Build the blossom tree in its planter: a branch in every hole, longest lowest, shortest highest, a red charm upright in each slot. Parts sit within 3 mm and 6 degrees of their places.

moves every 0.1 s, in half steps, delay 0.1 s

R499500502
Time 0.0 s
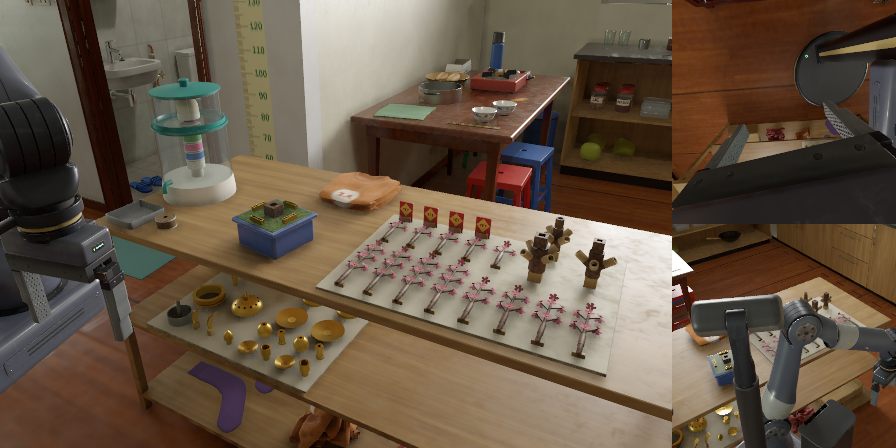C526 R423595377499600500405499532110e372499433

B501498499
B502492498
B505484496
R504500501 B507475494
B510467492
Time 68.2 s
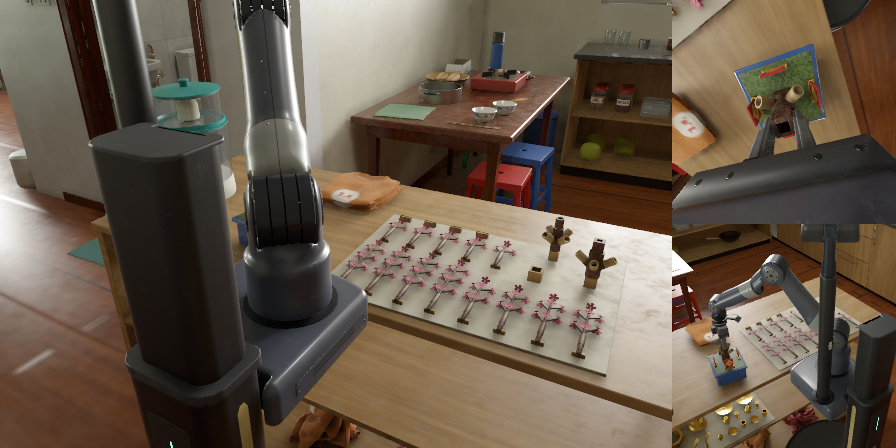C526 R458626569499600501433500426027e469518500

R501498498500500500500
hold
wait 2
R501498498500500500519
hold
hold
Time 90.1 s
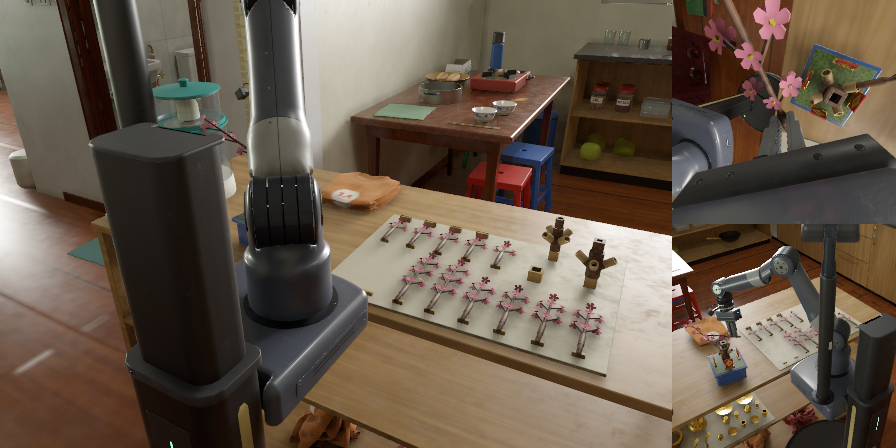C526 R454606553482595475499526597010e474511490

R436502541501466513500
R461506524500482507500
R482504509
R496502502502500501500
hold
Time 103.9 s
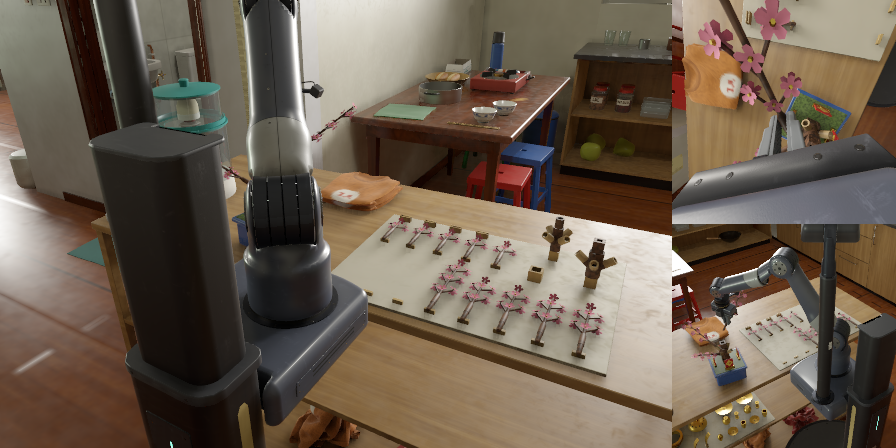C526 R478607574522597512498513401011e474512492

R490504515501484498500
R498500503
R499498497
R499498497500500500500
R502500497
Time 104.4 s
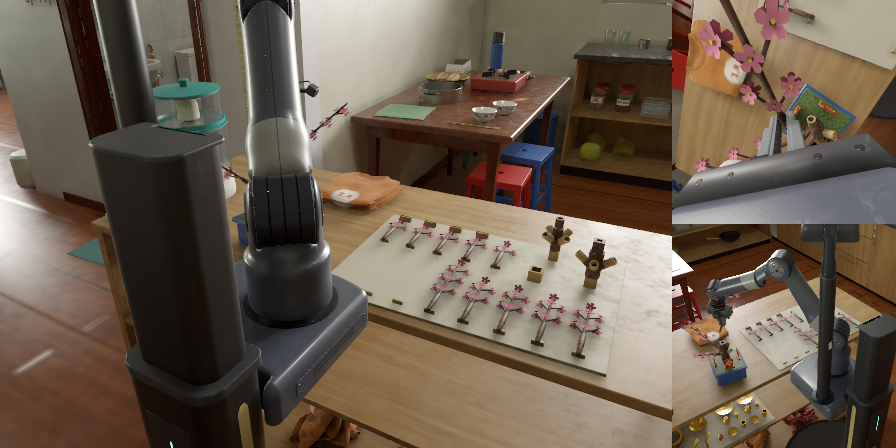C526 R475608579522596516514513402011e472514494

R505512489
R510528478498498499500
R513540470
R514546469
R513540470498500499500
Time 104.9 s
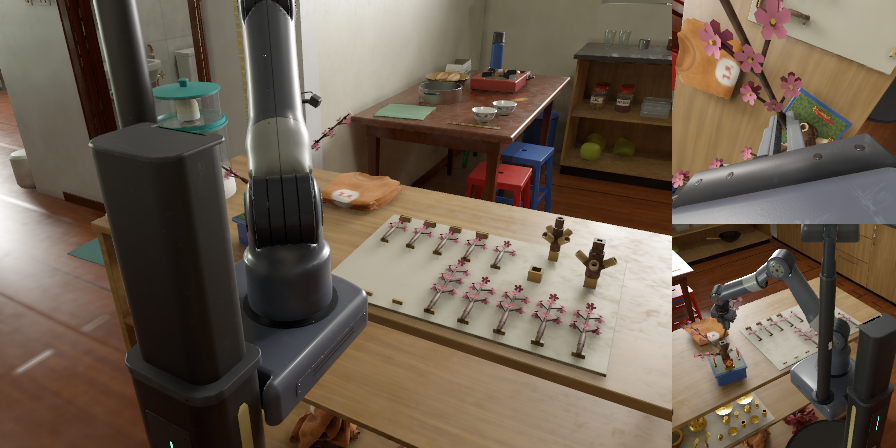C526 R477615575523596515515512402011e472514494

R511532476
R502520487
R493512493
R488508496500498500500
R490508498
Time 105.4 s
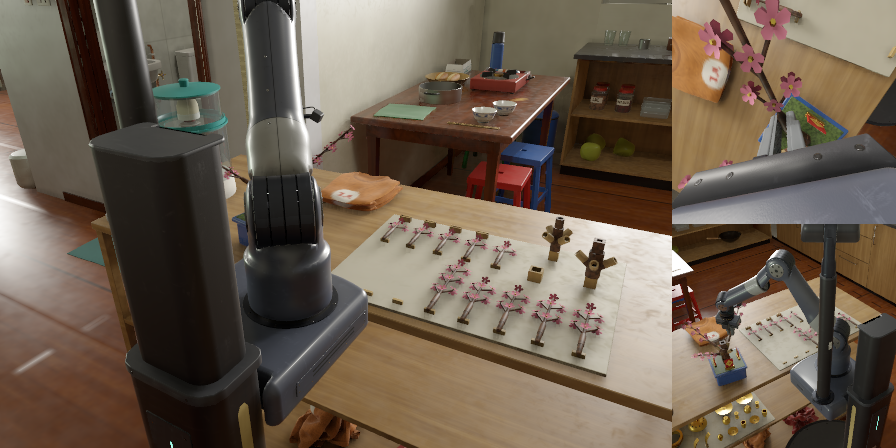C526 R477622571523596514515511402011e472514495

R491508496
R491506496
hold
hold
R501498498
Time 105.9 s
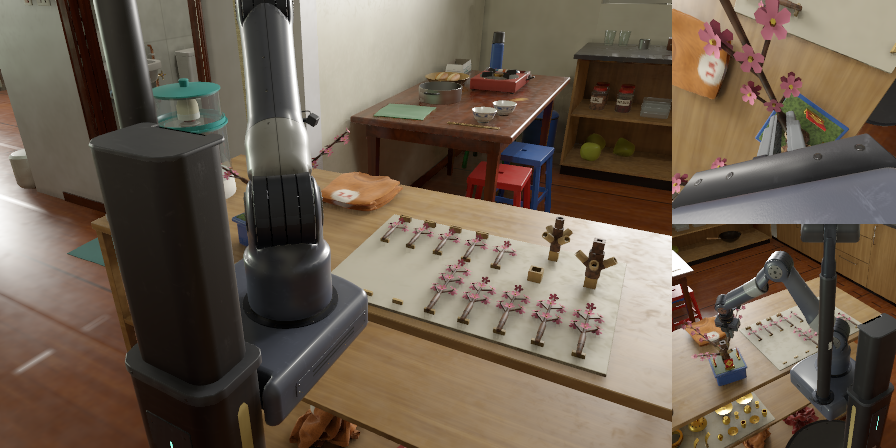C526 R475624570523596514516511402011e471515496

hold
R499500497
R492506497
R488512496
R487512498
R490508498
R494504498
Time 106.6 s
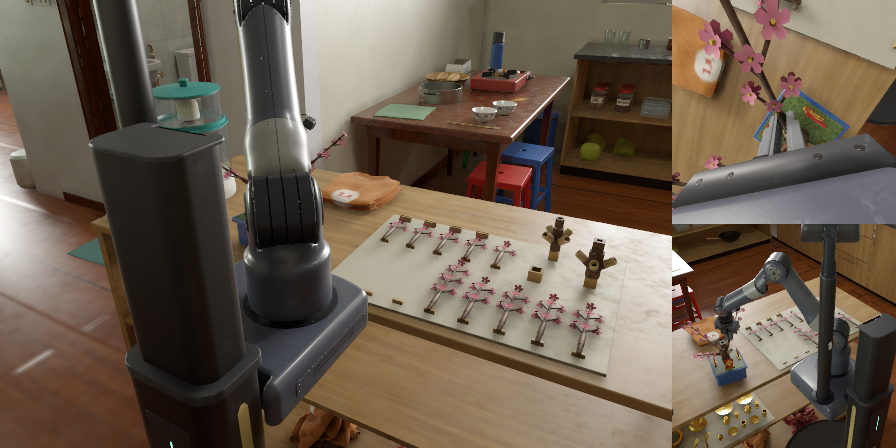C526 R473627570523596514516511402011e470516497

hold
hold
hold
R501498498
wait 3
R499500497500500500514
hold
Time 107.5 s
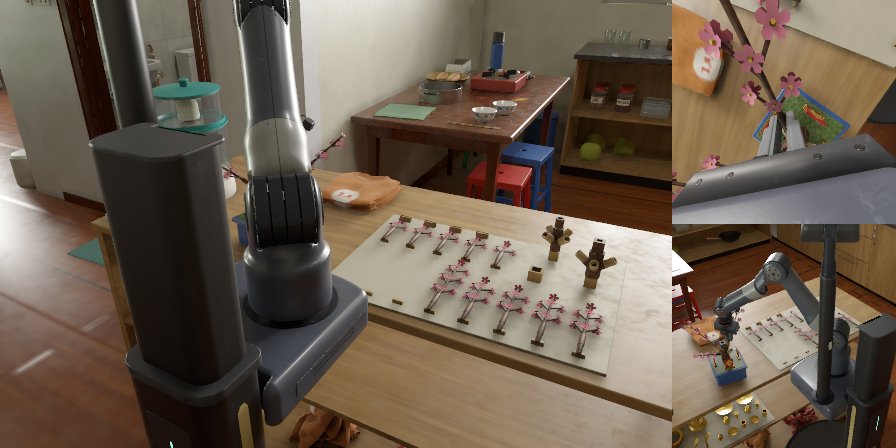C526 R472627570523596514516511402011e469516497

R501498498
hold
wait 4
R502498497
hold
hold
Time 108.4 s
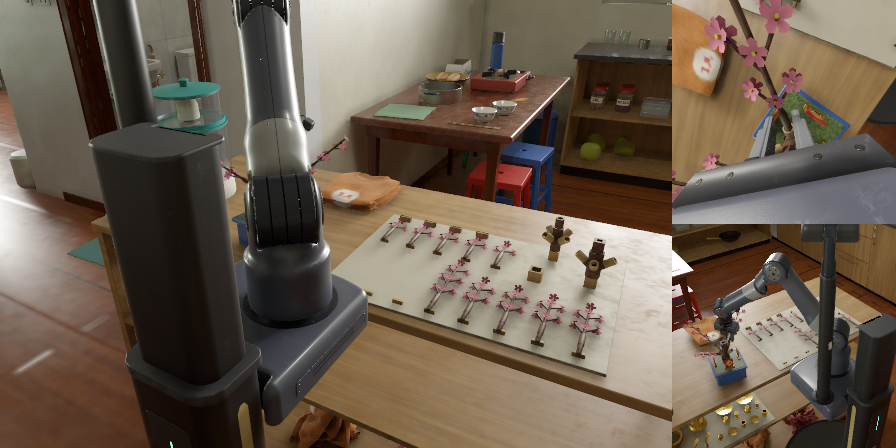C526 R472627570523596514516511402025e469516497

hold
R496480495
R490460490
R490448486502504501500
R498442482502510501500
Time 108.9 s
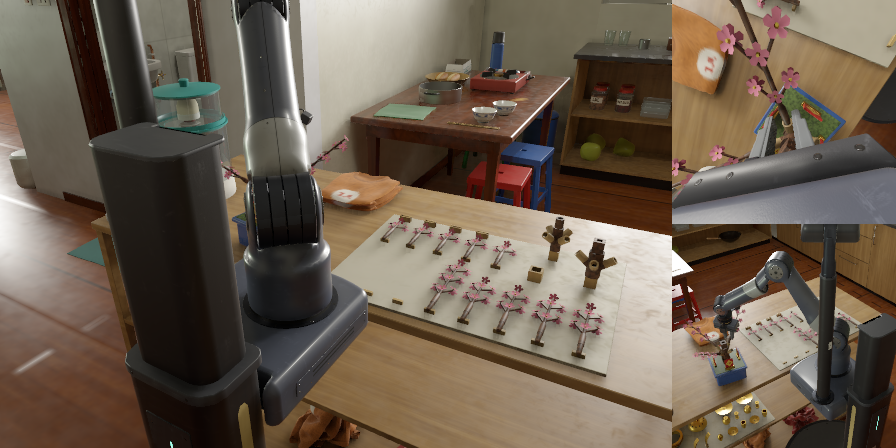C526 R471621569523596514516511402025e469514495

R527438465499530504500
R551434450500550507500
R564442442502566508500
R564456442503576509500
R556478451503580509500
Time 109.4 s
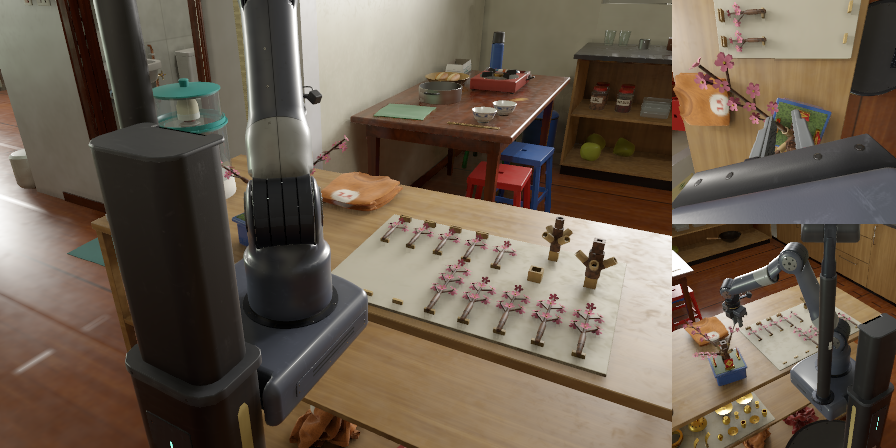C526 R481605558522597506473512404025e474506482

R549494454506582509500
R543504459507580507500
R543510462507580507500
R542514464508582506500
R539514464510580502500
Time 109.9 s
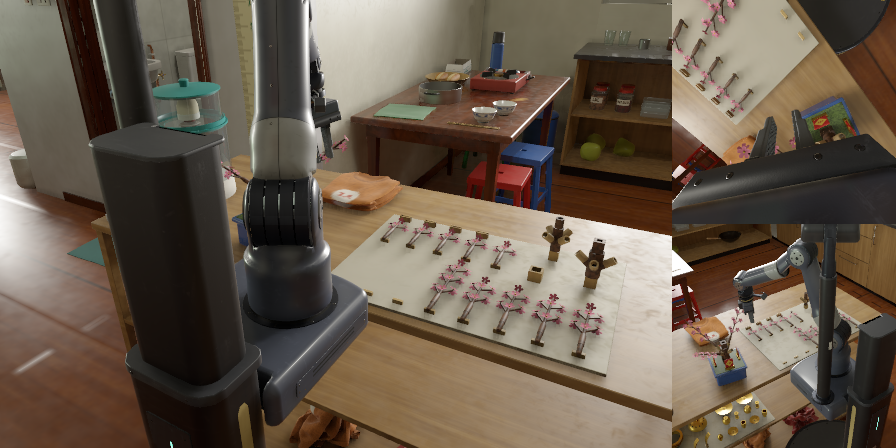C526 R494605546516599498413513452025e481503476

R539518464510580500500
R538520466510580500500
R539520468510580500500
R539520468509580497500
R537522467509580494500
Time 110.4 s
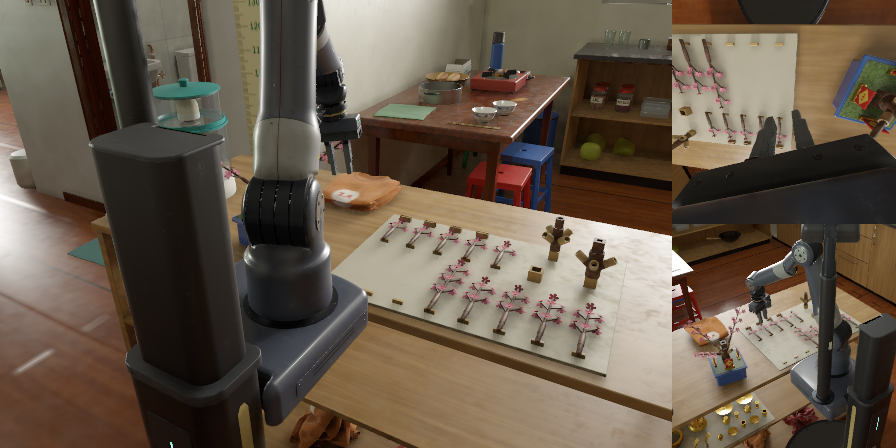C526 R505611537514599497405514529025e485501473

R537524467509580494500
R538524466507580493500
R538526466506582492500
R538526466504580491500
R538526466502580490500
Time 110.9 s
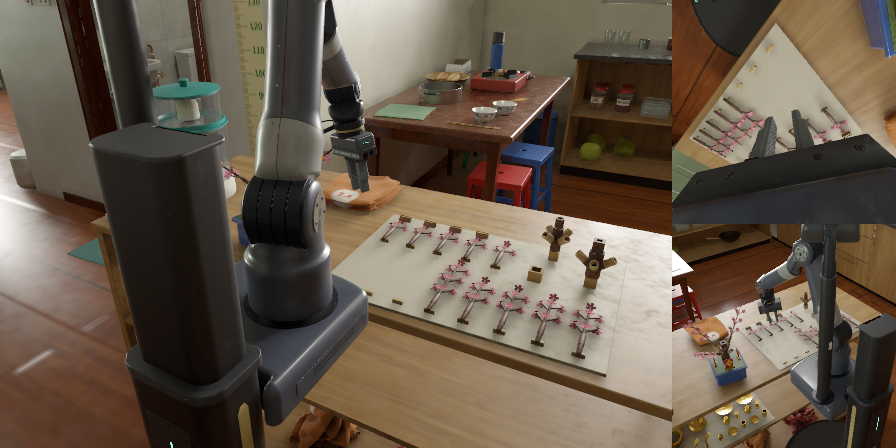C526 R515618528517598491454515588025e488502473

R537526465501580488500
R538528463501582488500
R539528461498582489500
R539528461497582491500
R539530461495580489500
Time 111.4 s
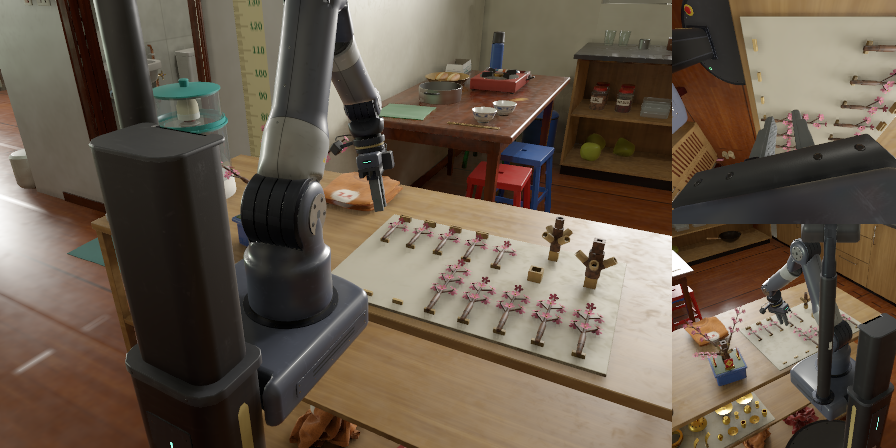C526 R524625519516597480523516596025e494505478

R539530461494580491500
R540532460493580493500
R540532460492580494500
R541534458489582495500
R542536456490580498500
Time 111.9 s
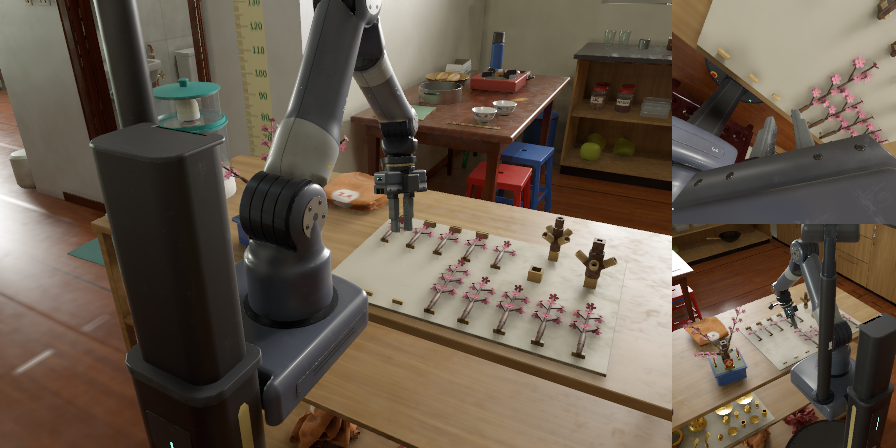C526 R536635508499593465588517543025e507512484

R545540453490578498500
R547542453488580499500
R550544452490576500500
R551544455492568502500
R539534464494550501500
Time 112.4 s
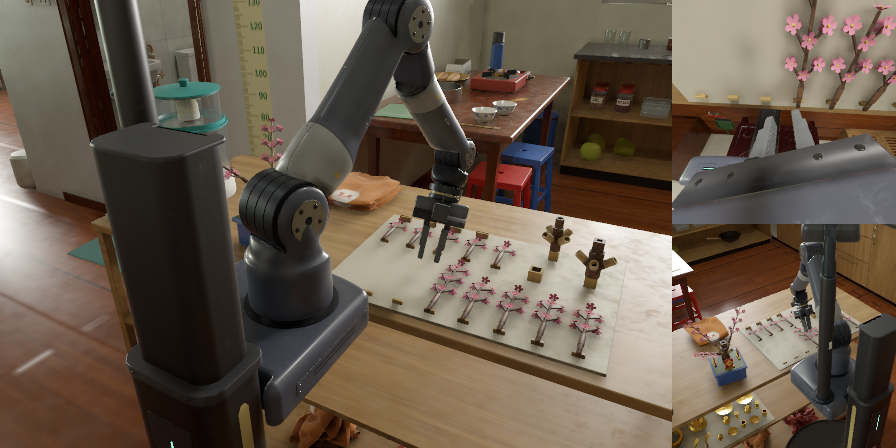C526 R549646495472590465594518470025e527523484

R528524473496532502500
R512512486499514502500
R503504495
hold
hold
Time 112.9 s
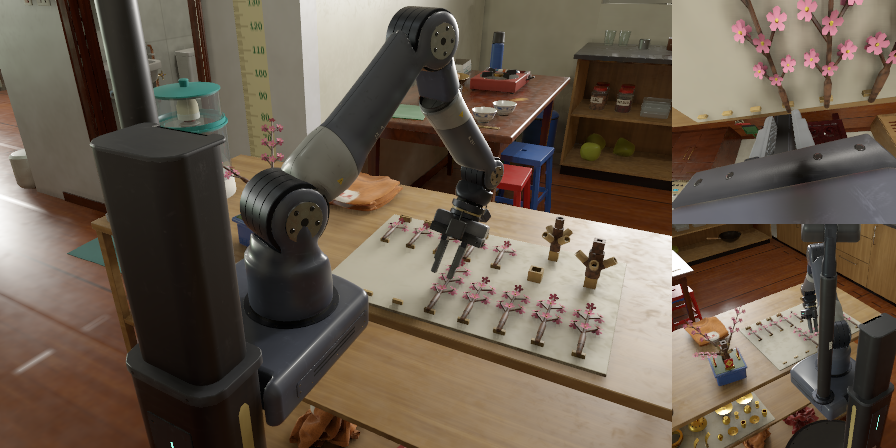C526 R554651490464588470585518451025e537529481

hold
hold
R497498501
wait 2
R498500499
hold
R498502499
R493514495
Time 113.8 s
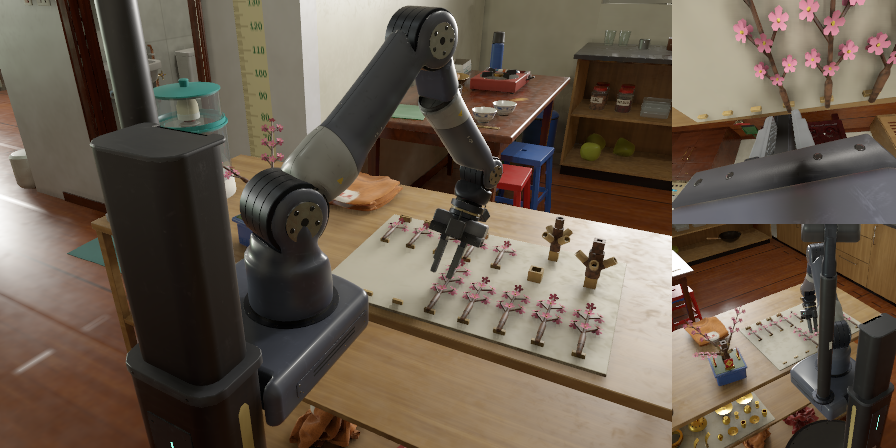C526 R554651491464588470585518451025e537529481

R490530490
R488542489
R488544489498502499500
R493536493
R495530497
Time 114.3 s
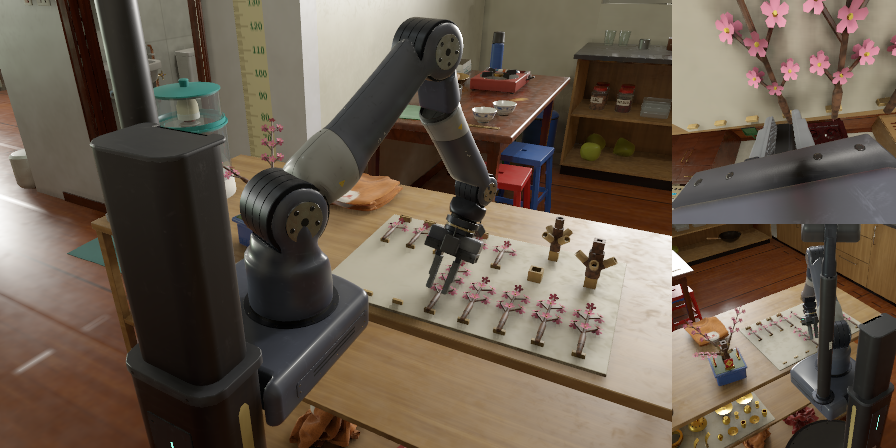C526 R551661489464588469585517450025e540533483

R497528498
R498522499
R501512498
hold
hold
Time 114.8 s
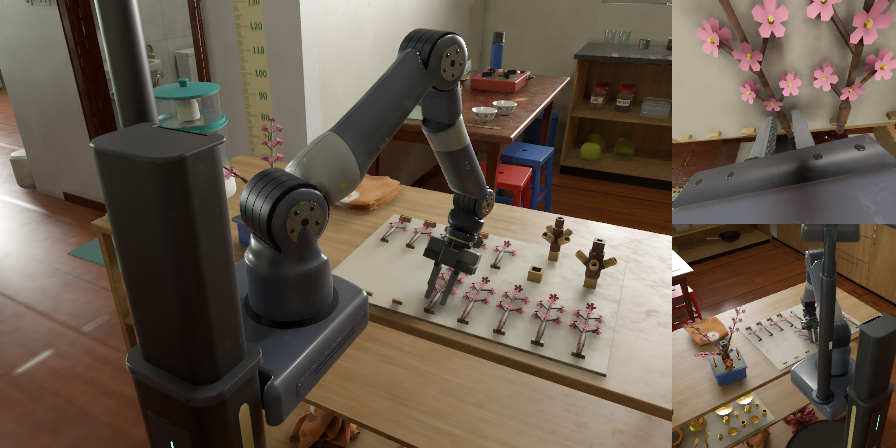C526 R551667488464588469585517450025e542538485

R498498499500500500475
hold
hold
hold
hold
hold
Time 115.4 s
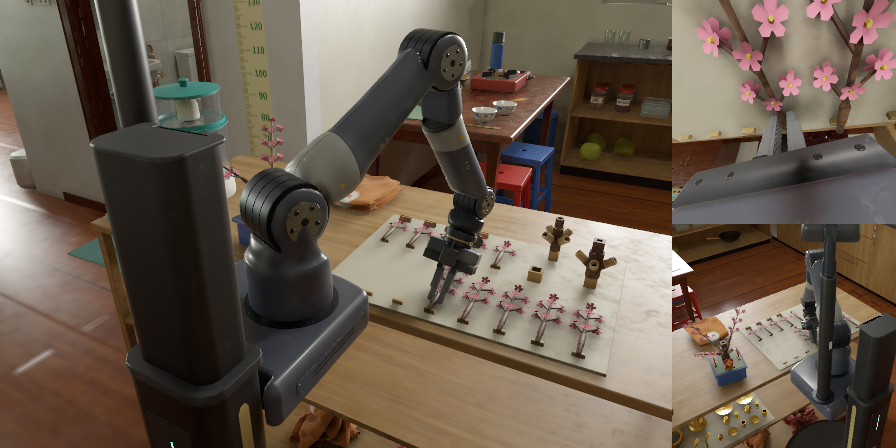C526 R551666488464588469585517450011e542538485

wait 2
R498480499
R497460501500498500500
R485448507503490499500
R471442517504480498500
R453430533507462497500
R438424544508448498500
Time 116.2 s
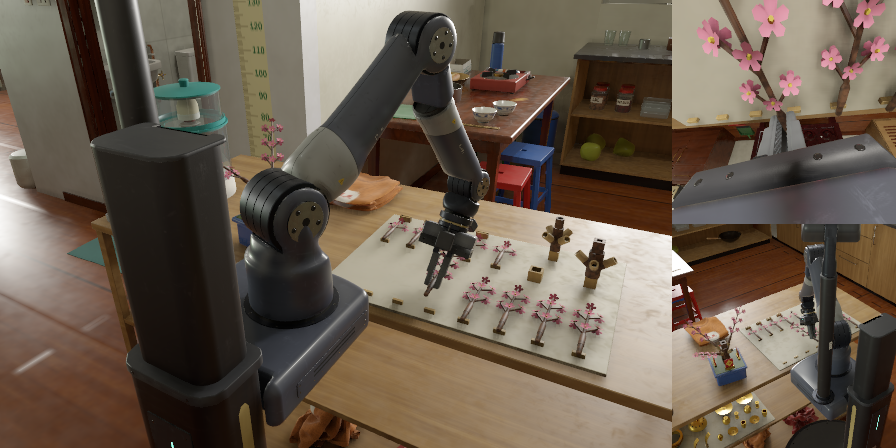C526 R548656490468589468589517457011e535529484

R434428549511434498500
R439436546514426500500
R443446543515422503500
R447452541515422503500
R449456542515422506500
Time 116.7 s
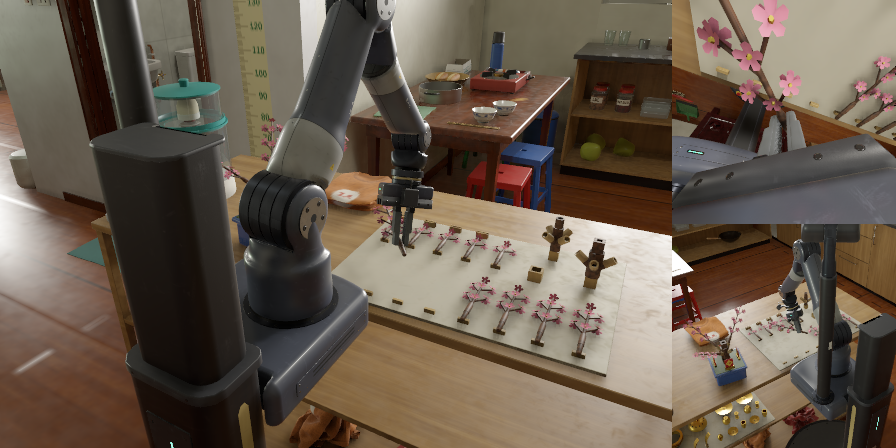C526 R532638503491593465596517521011e510513484

R450458541513422509500
R451460539510420510500
R451462539512420511500
R452464537510422514500
R453464536507422515500
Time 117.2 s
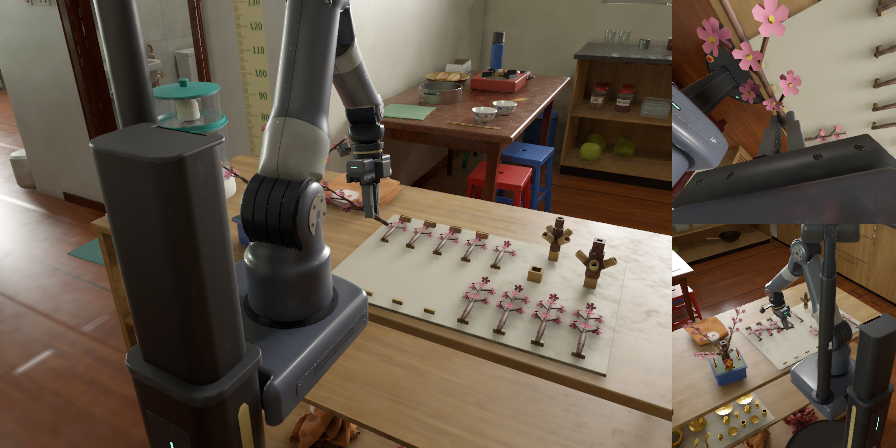C526 R518626515507597477552516584011e494505477

R451464536504422515500
R449464535501420516500
R451466536500422514500
R448466537497420515500
R445468537494420515500
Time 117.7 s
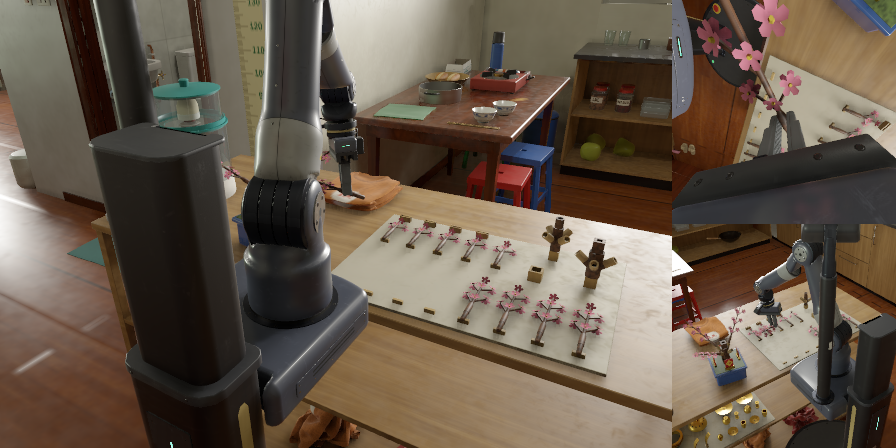C526 R505617525507599485485516598011e487502473

R444472539493420514500
R443474541491420513500
R440476541490422510500
R436480543489422509500
R431484547487422508500
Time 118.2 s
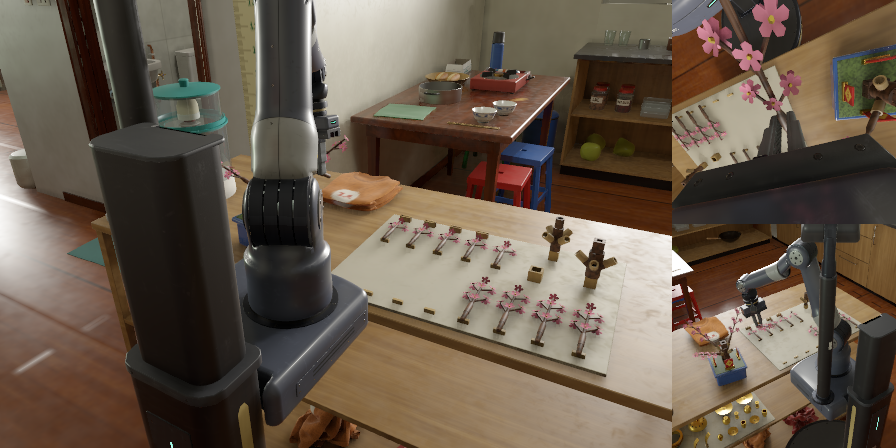C526 R488609537507598482416515552011e481503477

R429492550487426505500
R431498550488434504500
R443504541492452502500
R463506525497472501500
R483504510499486502500
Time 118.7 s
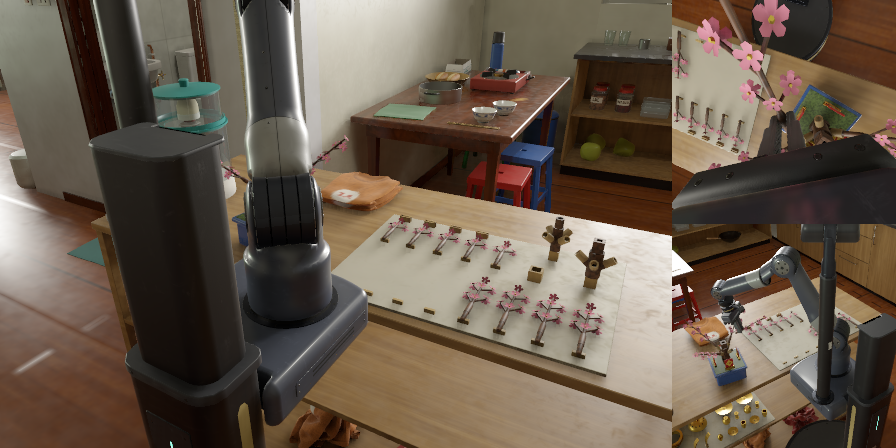C526 R469607551516596477402514489011e472511490

R496500502
hold
hold
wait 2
R504498498
hold
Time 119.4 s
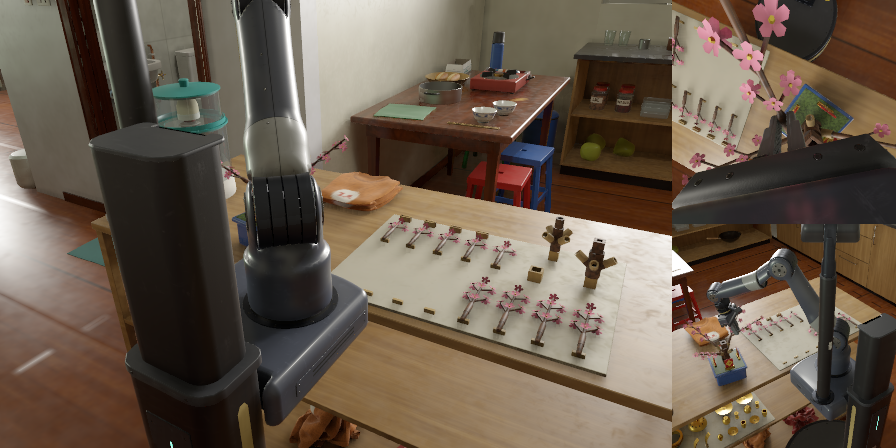C526 R467608552517596478402513483011e470512491

R502500497
R502500497
hold
hold
R491512492
R482528487
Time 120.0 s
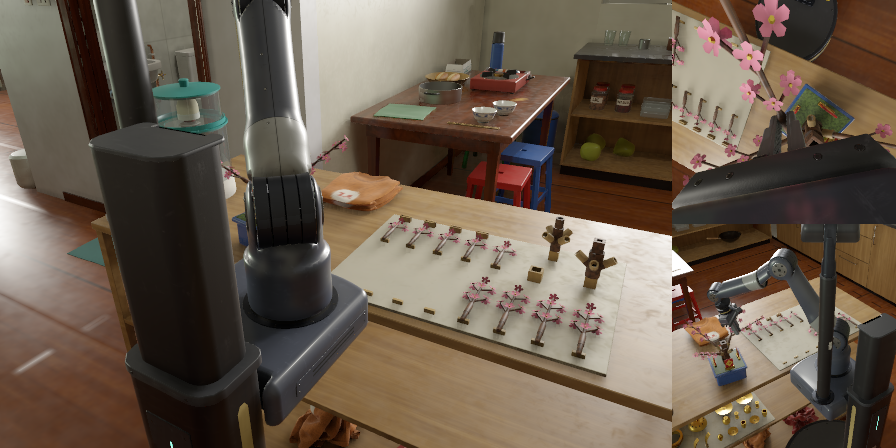C526 R468608552517596478402513483011e470512491

R473542483
R471548482
R474542482
R480532486
R489522495
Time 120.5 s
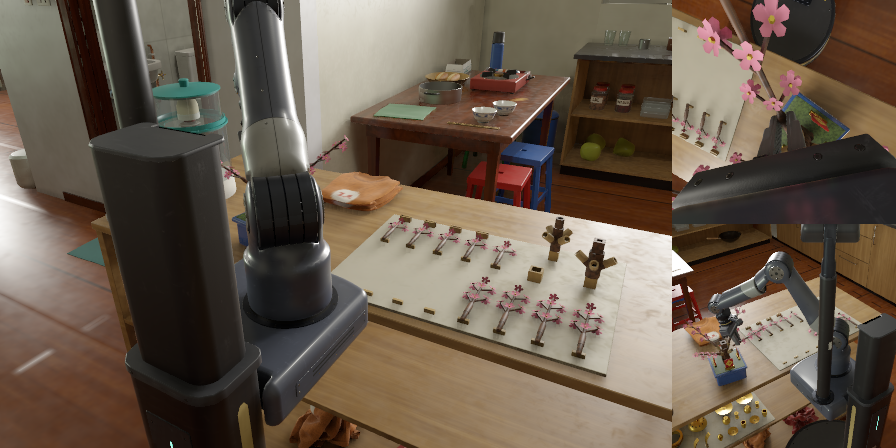C526 R461619549517596478402513483011e467514494

R497512505
R500506510
R500508510
R500508510
R502506508
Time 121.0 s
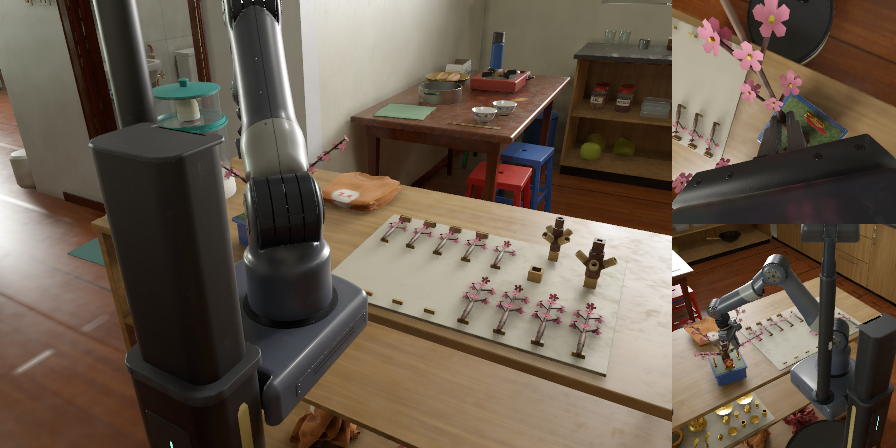C526 R459623550517596478402513483011e465517496

R502504504
hold
hold
hold
R501504506
R499512512
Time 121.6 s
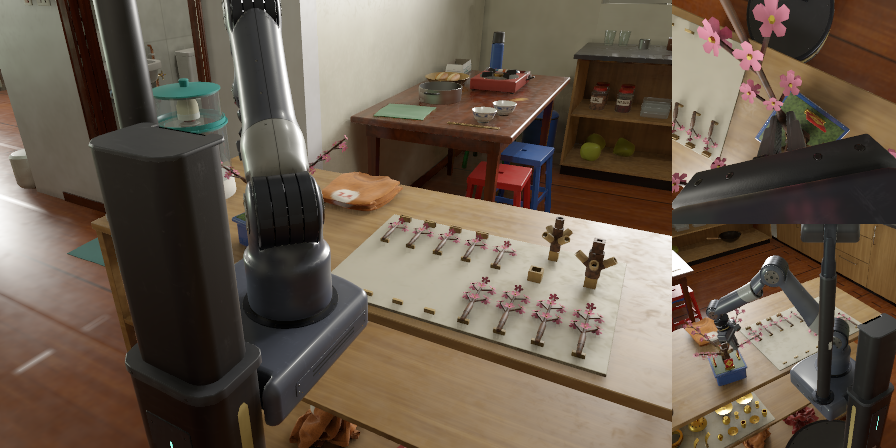C526 R459625551517596478402513483011e465518498

R500514514
R500508510
R501504506
hold
hold
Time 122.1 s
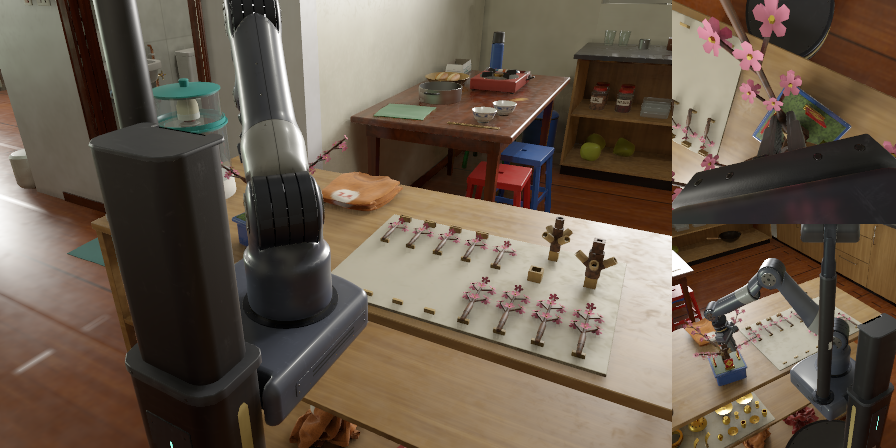C526 R459627554517596477402513483011e465521501

hold
R501498498
hold
hold
hold
R501500498500500500514
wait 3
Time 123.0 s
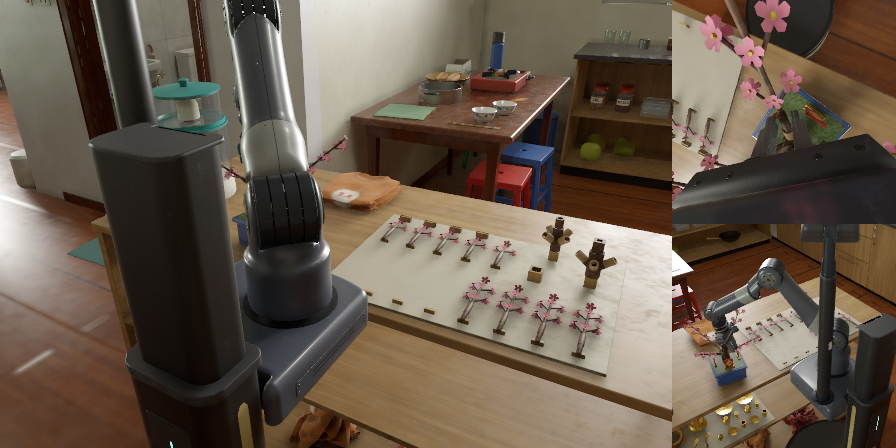C526 R459627555517596477402513483025e465521501

hold
hold
R498478503
R494458508502500501517
R496448509
R507446505500502500500
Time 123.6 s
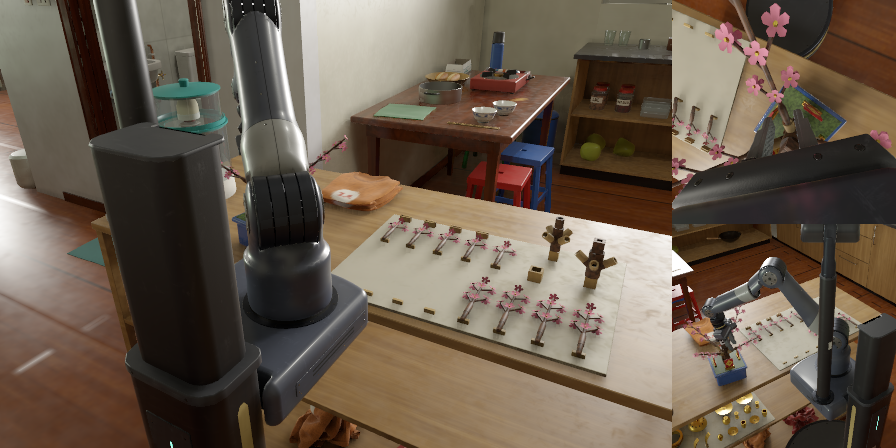C526 R458622556516596478402513483034e465519500

R540450491502506501500
R576462477506508502500
R604482470508510503500
R614496465508512503500
R620504464509512501500
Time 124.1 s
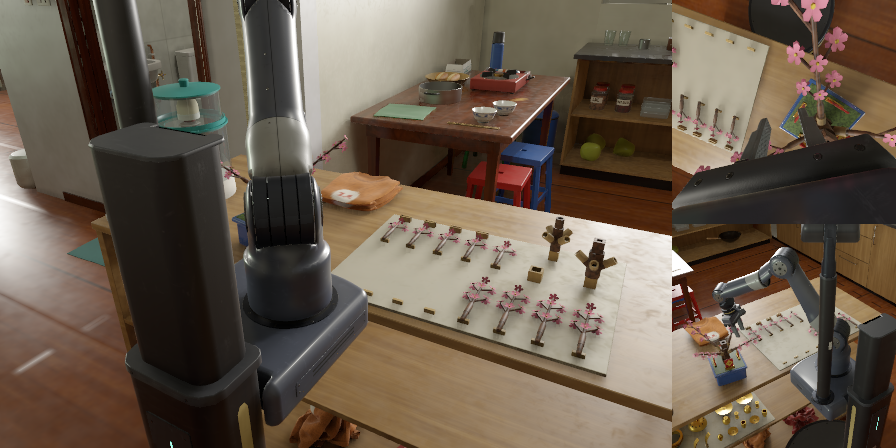C526 R476612552513597481401511491042e473512491

R622508465510512502500
R622508465510514502500
R619508465509514501500
R620510464510512500500
R620510464510512500500
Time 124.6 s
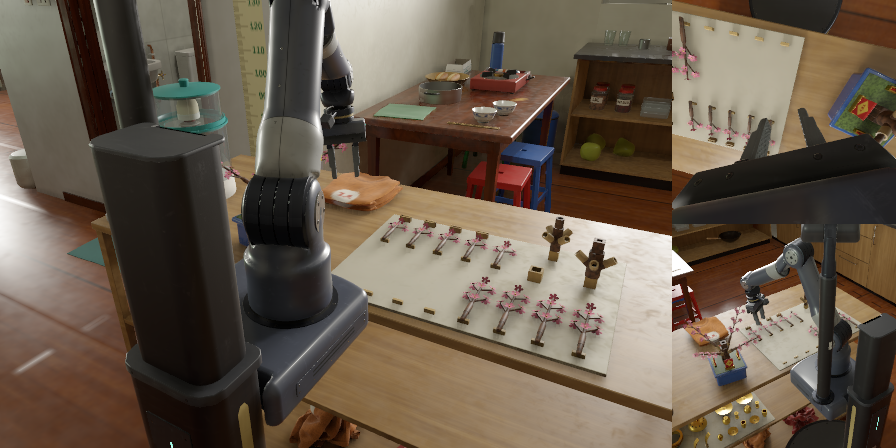C526 R509615542508599489400509504042e488506483

R622510465510512500500
R620512467510512500500
R620512467510512500500
R620512467510514500500
R623512466510514500500
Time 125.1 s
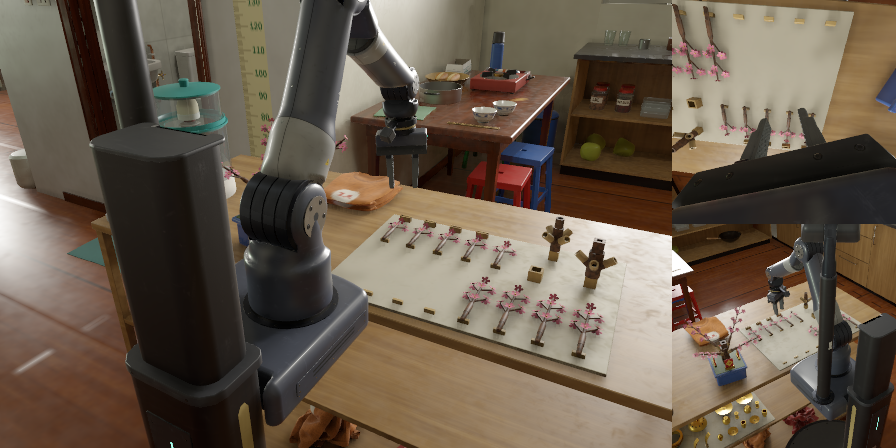C526 R542618533506600498402507517042e501507478

R620512467510512500500
R623514466511512498500
R620514467511512498500
R619512465508512498500
R622512465508512498500
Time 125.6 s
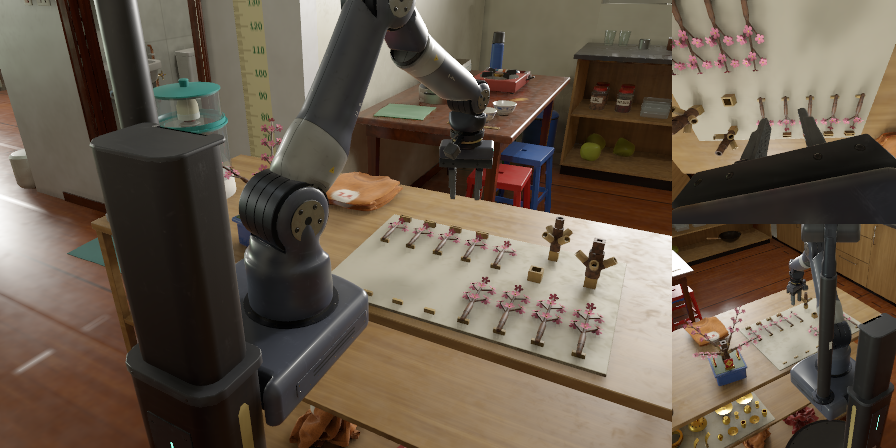C526 R575622523506600507404504529042e518512475

R622514465511512498500
R619516465511512498500
R618516467509512497500
R619516468509512497500
R620518467509512497500
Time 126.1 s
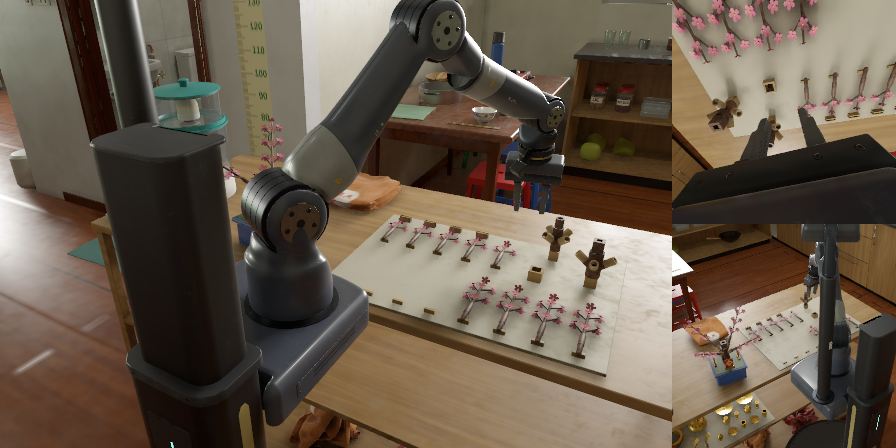C526 R609627514508599515408502540042e537524472

R618520467509512497500
R610522467509510497500
R598522471508510496500
R572520480505508496500
R544516489504504498500
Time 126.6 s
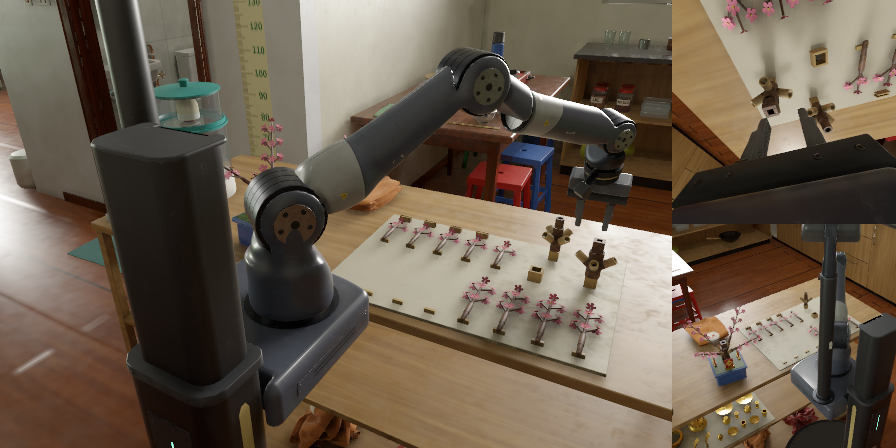C526 R639633505512597521413500549042e555544467

R518508495
R504500498
hold
hold
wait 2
R496498502
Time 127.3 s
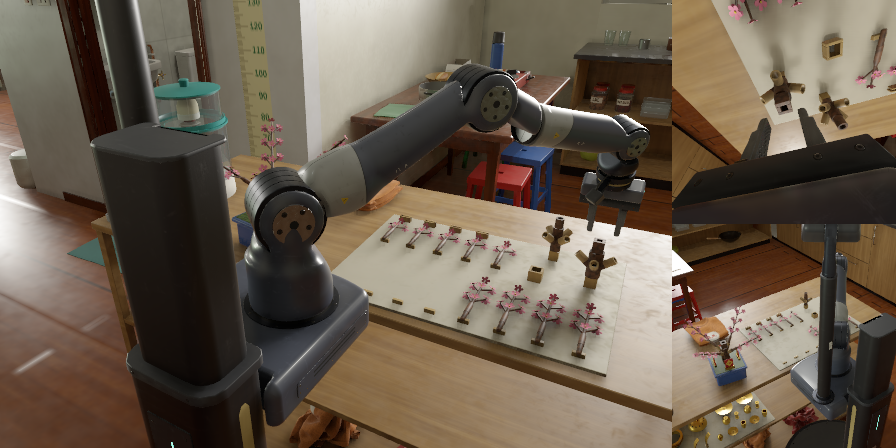C526 R643635504513597522413500550042e559550466

R494498501
R494496501
hold
hold
R498500499
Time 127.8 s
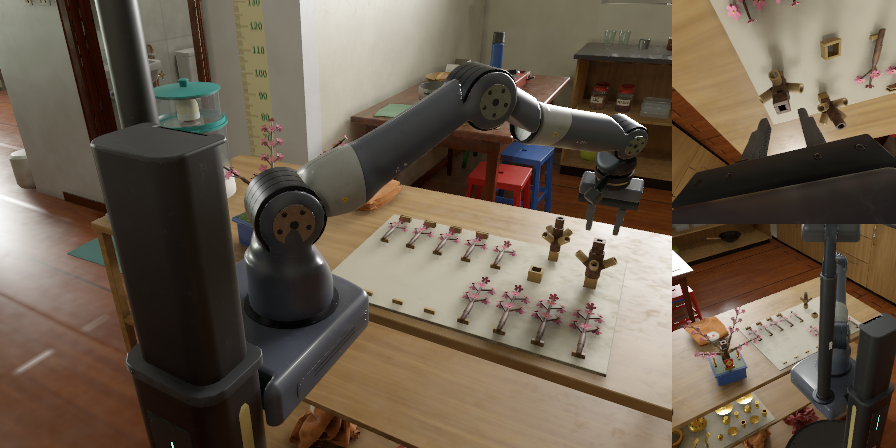C526 R642635504513597522413500550042e559550466

R498504499
R498516499
R498528499
R498534499
R500532500498502499500
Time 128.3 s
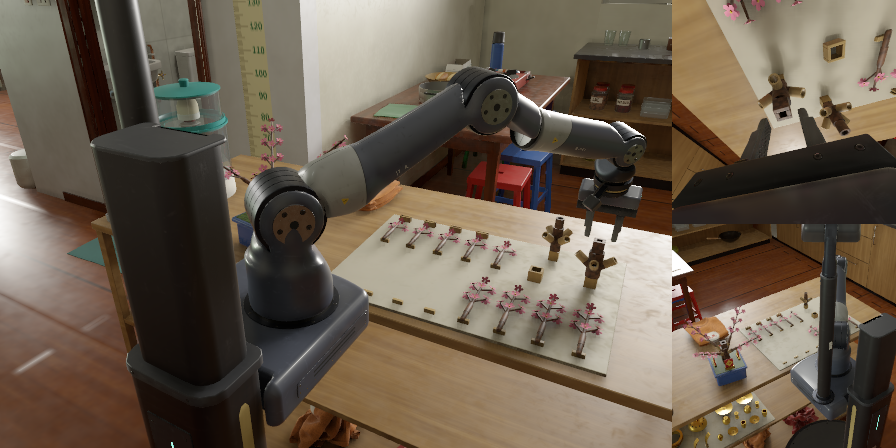C526 R642639504513597522413500550042e559552466

R500530500
R498522499
R498510499
hold
hold
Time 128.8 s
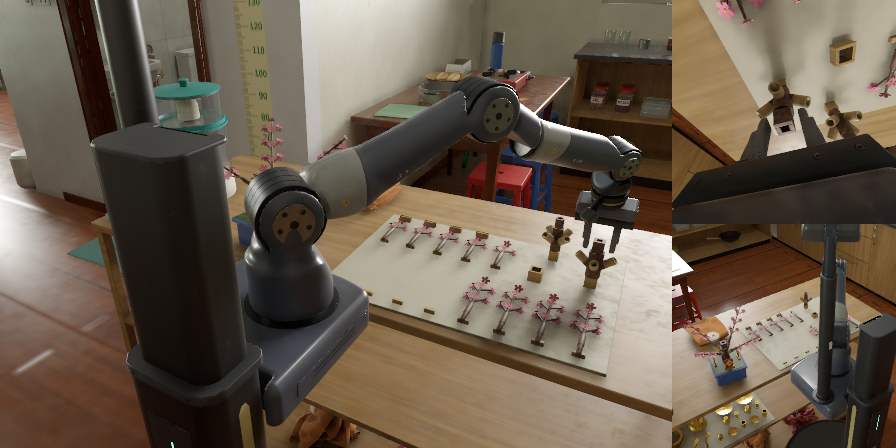C526 R643646504513597522414500551042e561555467

R498498499500500500460
R498498499500500500460
R498498499500500500461
hold
hold
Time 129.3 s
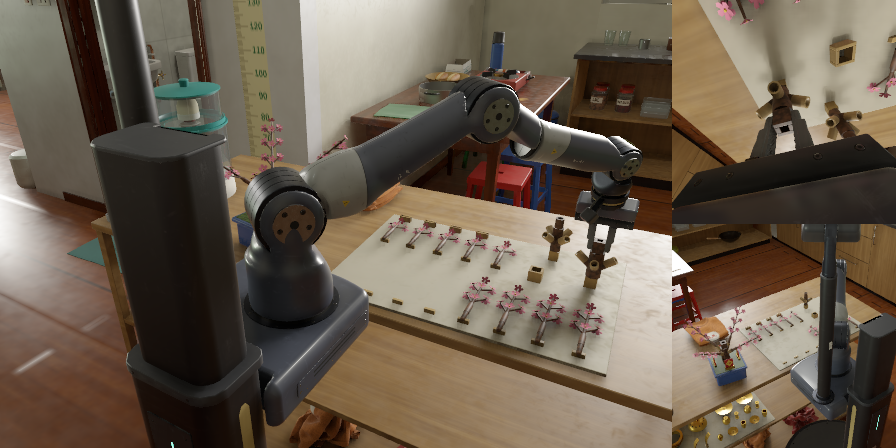C526 R643646504513597521414500551023e561556467

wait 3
R498482499
R498468499
R498462499
R498460499
R497450501
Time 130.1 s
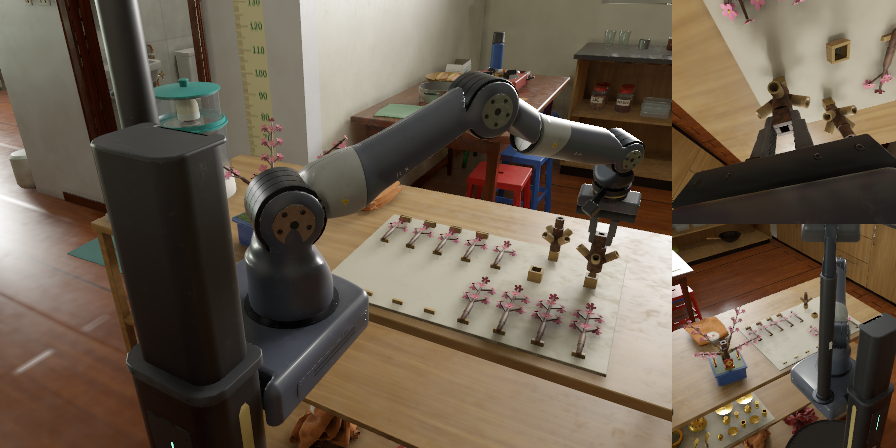C526 R643641504513597521414500551023e560553467

R492442502
R470442508
R444448517
R417446528
R400442533500502500500
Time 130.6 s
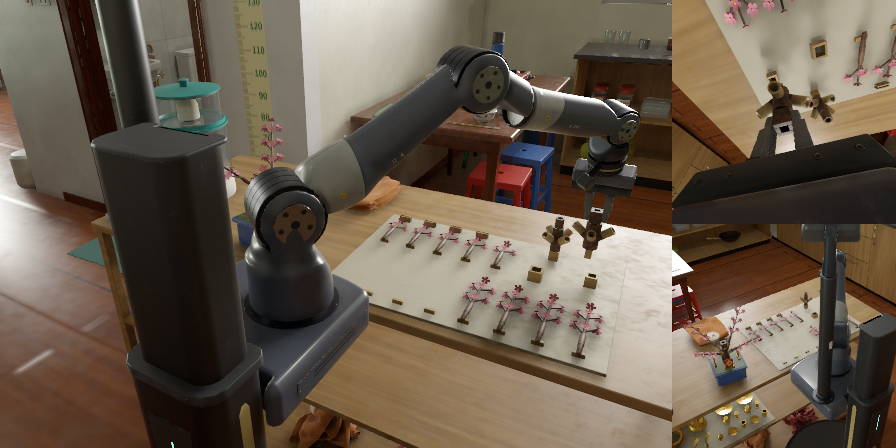C526 R637627507513597522414501551023e554541467

R389440537
R388442539501502503500
R391444539501502503500
R389444537499504502500
R388446539500504500500
